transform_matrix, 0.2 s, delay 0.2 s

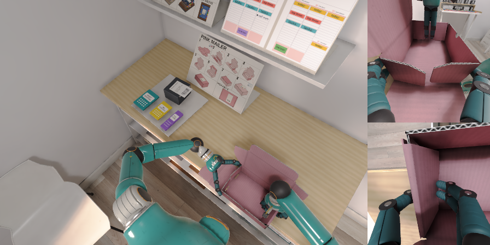R 421 -114 34, -1 -11 -99, 2 99 -11, 30, tips 0 -24 145, 12 23 147, -12 23 147. L 423 101 43, -1 -93 -37, -100 1 1, 126, tips 0 89 136, 12 -88 138, -12 -86 139. Base. Camera 33 -82 1190, 36 42 -84, 66 -75 -9
right matrix: -1.000 0.018 -0.008 0.421 0.018 0.994 -0.108 -0.114 0.006 -0.108 -0.994 0.034; gripper: 0.030; thumb: 0.000 -0.024 0.145; index: 0.012 0.023 0.147; middle: -0.012 0.023 0.147
left matrix: 0.002 -1.000 -0.013 0.423 -0.369 0.011 -0.929 0.101 0.930 0.006 -0.369 0.043; gripper: 0.126; thumb: 0.000 0.089 0.136; index: 0.012 -0.088 0.138; middle: -0.012 -0.086 0.139
base: 0.000 0.000 0.000

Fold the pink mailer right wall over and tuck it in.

right matrix: -1.000 0.018 -0.008 0.421 0.019 0.991 -0.136 -0.117 0.006 -0.136 -0.991 0.031; gripper: 0.000; thumb: 0.000 0.009 0.130; index: 0.012 -0.004 0.136; middle: -0.012 -0.003 0.136
left matrix: 0.003 -1.000 -0.016 0.423 -0.369 0.014 -0.930 0.100 0.930 0.009 -0.368 0.043; middle: -0.012 -0.085 0.139
